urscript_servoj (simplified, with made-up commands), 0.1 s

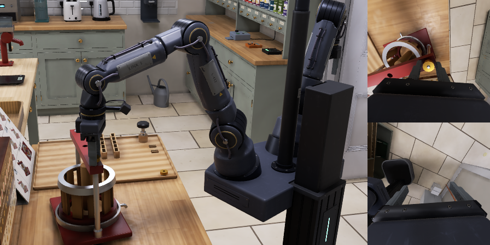R joints 51 -5 -13 90 -10 76 -63, 182 -566 1166, 0 0 -100, 0 -100 0, 110. L joints 34 9 -47 80 3 74 146, 159 638 1133, 0 0 -100, -72 70 0, 37. Torso joints 589. Base. Camera -883 1291 1704, 68 -64 -36, -68 -73 3
right: servoj([0.8848, -0.0798, -0.2234, 1.5743, -0.1757, 1.3334, -1.0956])
right: rq_move(0)
left: servoj([0.5891, 0.1552, -0.8197, 1.4018, 0.0534, 1.2873, 2.5498])
left: rq_move(168)
set_torso([0.589])
set_base([0.000, 0.000, 0.0000])

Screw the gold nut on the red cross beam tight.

left: servoj([0.5890, 0.1548, -0.8198, 1.4015, 0.0530, 1.2877, 2.5483])
left: rq_move(248)
set_base([0.000, 0.000, -0.0001])
